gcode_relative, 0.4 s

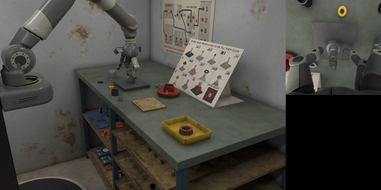R 653 128 80, 0 0 -100, 7 100 0, 62, tips 0 -44 175, 30 122 159, 0 41 178, -30 123 158. Base. Camera -48 -1168 484, 48 80 -35, 85 -52 -1

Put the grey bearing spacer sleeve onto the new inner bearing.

G91 G1 X-7.3 Y-3.8 Z79.2 A0.1 B-0.2 C1.6 S62.5
M100 (index) 0.0 0.9 -1.2
M100 (middle) 0.0 0.5 1.0
